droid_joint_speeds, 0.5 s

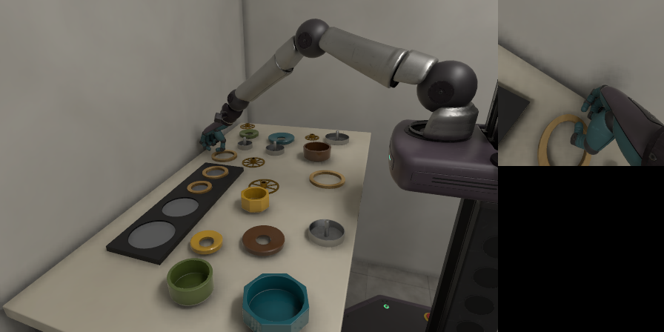R joints 17 73 -1 52 26 21 -35, 771 -175 15, 0 0 -100, 100 -6 0, 12, tips 18 28 106, 18 66 108, 6 44 74, -10 40 66, -21 39 60. Torso joints 728. Base. Camera 191 835 490, 36 -83 -42, -93 -38 -5

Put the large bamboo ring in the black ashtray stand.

[0.01, 0.06, 0.02, -0.03, 0.00, -0.02, -0.01, 0.88, 0.000, 0.000, 0.000, 0.000, 0.000, 0.000, 0.000, 0.000, 0.000, 0.000, 0.000, 0.000, 0.000, 0.000, 0.000, 0.000, 0.000, 0.000, 0.000]
